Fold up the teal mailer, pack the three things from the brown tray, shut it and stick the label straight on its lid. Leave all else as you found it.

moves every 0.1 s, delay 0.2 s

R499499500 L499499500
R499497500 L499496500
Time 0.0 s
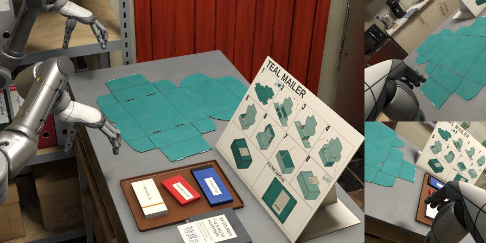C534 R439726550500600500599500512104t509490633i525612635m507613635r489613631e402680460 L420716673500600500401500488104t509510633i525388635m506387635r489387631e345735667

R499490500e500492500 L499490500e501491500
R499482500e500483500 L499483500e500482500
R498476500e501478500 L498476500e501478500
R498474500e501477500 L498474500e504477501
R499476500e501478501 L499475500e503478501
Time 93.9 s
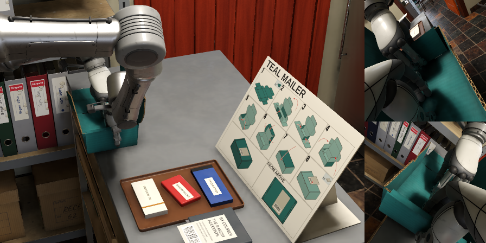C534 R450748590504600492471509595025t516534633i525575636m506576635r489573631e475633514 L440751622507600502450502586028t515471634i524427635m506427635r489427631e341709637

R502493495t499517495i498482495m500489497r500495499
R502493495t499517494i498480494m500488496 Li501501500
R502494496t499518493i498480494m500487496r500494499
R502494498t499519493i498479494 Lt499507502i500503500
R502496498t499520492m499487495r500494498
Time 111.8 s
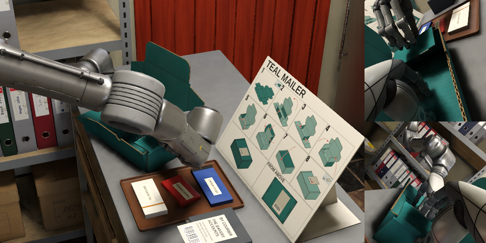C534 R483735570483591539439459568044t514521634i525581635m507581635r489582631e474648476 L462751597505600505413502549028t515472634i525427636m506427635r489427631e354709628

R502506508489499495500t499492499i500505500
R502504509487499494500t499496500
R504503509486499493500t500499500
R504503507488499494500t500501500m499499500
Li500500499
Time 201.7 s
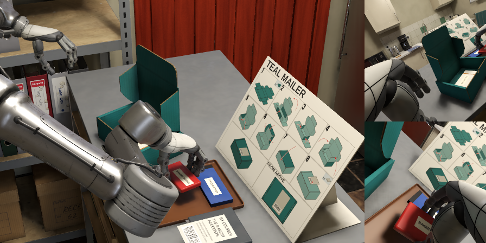C534 R496737541500600500585500553055t513516634i524586635m507587635r489587631e479674438 L409711628533592481406532490045t514480634i525419635m506419635r488419631e285694618

R455493527500493500500t501524495e499515529
R444499526500492500500t501524495e495520532
R444500528500493500500t501524496e493521538
R450500536500495500500t501524496e491521548
R458500544t500524496e488519556
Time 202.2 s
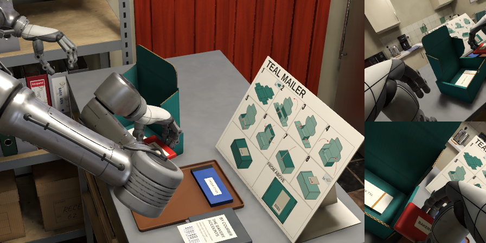C534 R474729559500600500580500561055t513516634i524586635m507587635r489587631e480679458 L409711629533592481406532490045t514480634i525419635m506419635r488419631e285694618

R473500552t500524496e488513559
R487503555t500524496e489506556
R502512549t500524496e489503544
R511522538t500524496e490502530
R511527521t500524496
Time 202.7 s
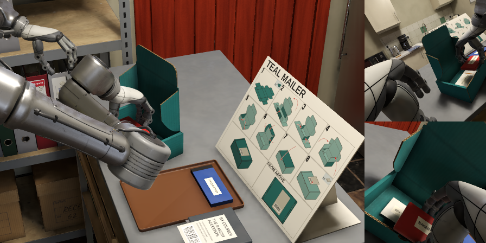C534 R461731584500600499578501562055t513515634i524586635m507586635r489586631e475685483 L409711629533592481406532490045t514480634i525419635m506419635r488419631e285694618

R506527505t500524496
R503524498t500524496
R502519497t500524495i500487498
R501510498t500524495
Rt500524496
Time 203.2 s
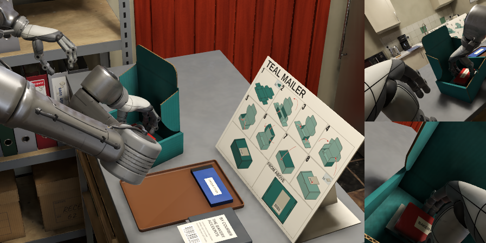C534 R465745592500600499578501562055t513515634i524586635m507586635r489586631e470689491 L409711629533592481406532490045t514480634i525419635m506419635r488419631e285694618

Rt500524496
Rt500524496
Rt500525496
Rt500525496
R501499498t500525496
Rt500525496
Rt500525496
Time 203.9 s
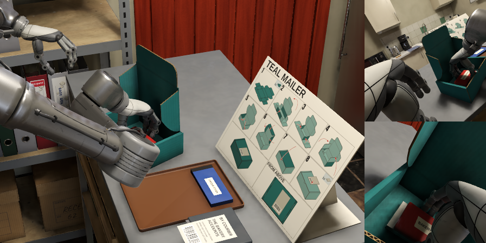C534 R465747592500600500578500562055t513515634i525586635m507586635r489586631e469690490 L408711629533592481406532490045t514480634i525419635m506419635r488419631e285694618

Rt500525495
Rt500525495
Rt500525495
Rt500512498i499494499m500496499r500498500
Rt500499500i500499500m500499500r500499500
Ri500501500m500501500r500501500
hold
Rt500501500i500501500m500502500r500502500
Rt500499500i500502500m500502500r500502500
Rt499496500i500505500m500505500r500505500
Rt499494500i500506500m500505500r500506500
Rt499496500i500504500
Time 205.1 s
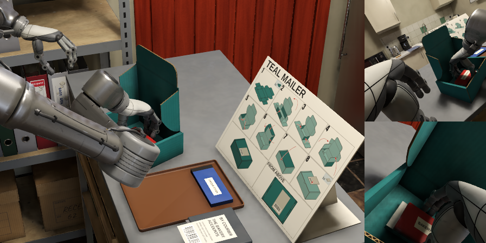C534 R465747592500600500578500562059t512513634i525588635m507588635r489588631e469690490 L408711629533592481406532490045t514480634i525419635m506419635r488419631e285694618

Rt500499500r500502500
hold
hold
R499485497e506493501
R497459496e513484502
R490451483e514485493
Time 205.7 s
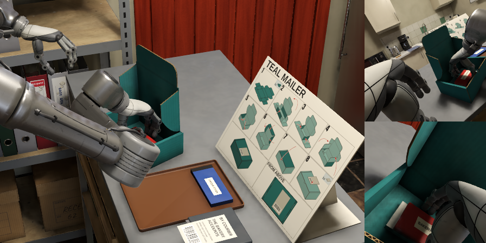C534 R465747592500600500578500562069t512508634i525593635m507593635r489594631e469690490 L408711629533592481406532490045t514480634i525419635m506419635r488419631e285694618

R482466461e510495476
R489484446e509500459
R508494441e512495447
R527498444e514486443
R540499451499502501500e513480444
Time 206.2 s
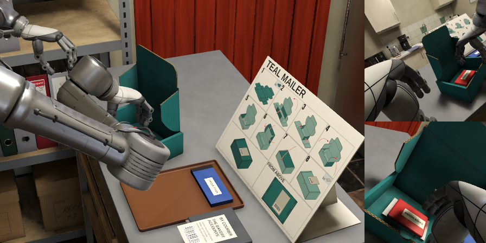C534 R460730578501600501578499562069t512508634i525593635m507593635r489594631e475686479 L408711629533592481406532490045t514480634i525419635m506419635r488419631e285694618

R549499461499505501500e511477453
R557498472500508500500e509478467
R561496480500511500500e508480479
R562494483500513500500e507482487
R562493483500514499500e506484492
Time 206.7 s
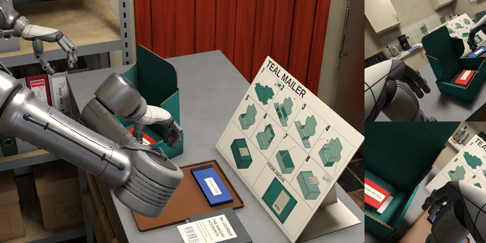C534 R483729554500600500582500557069t512508634i525593635m507593635r489594631e481676452 L409711629533592481406532490045t514480634i525419635m506419635r488419631e285694618

R562492482500515499500e506486496
R547492485500513499500
R521495492
hold
hold
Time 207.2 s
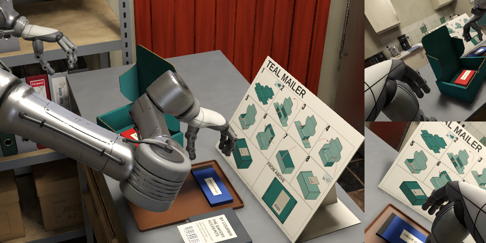C534 R515726545499600500594501534069t512508634i525593635m507593635r489594631e485667447 L409711629533592481406532490045t514480634i525419635m506419635r488419631e285694618

R498500500
R499509500t500501500i500499500r500497500
R498526499t500507500i499496500m500498500
R497535499t500501500i500498500r500499500
R498533499t500505500i500497500r500499500
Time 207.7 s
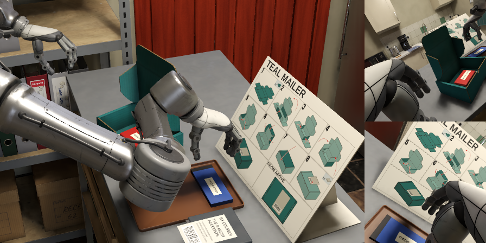C534 R517727545500600500594500533069t512508634i525593635m507593635r489593631e484668447 L409711629533592481406532490045t514480634i525419635m506419635r488419631e285694618

R498528499500499500500t500499500i501500500m500499500e494512504
R499522499i500500501e496508504
R499517499i500501500
R499515499
R498512498
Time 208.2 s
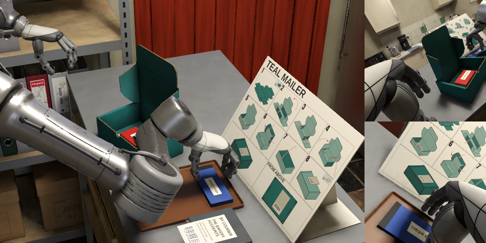C534 R516745545500600500594501534063t512512634i525591636m507591635r489591631e480677449 L409711629533592481406532490045t514480634i525419635m506419635r488419631e285694618

R497506498
R496502499
R496502499
R497502498
hold
